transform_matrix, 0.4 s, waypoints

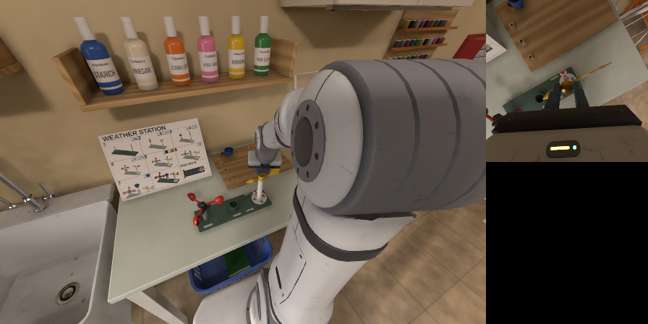R 443 -130 185, 34 -14 -93, -38 -93 0, 25. Base. Camera 3 120 660, 71 -27 -65, -36 -93 0
matrix: 0.861 -0.376 0.343 0.443 -0.349 -0.927 -0.139 -0.130 0.370 0.000 -0.929 0.185; gripper: 0.025
base: 0.000 0.000 0.000

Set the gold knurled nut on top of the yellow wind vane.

matrix: 0.859 -0.380 0.343 0.443 -0.353 -0.925 -0.140 -0.130 0.370 0.000 -0.929 0.183; gripper: 0.000
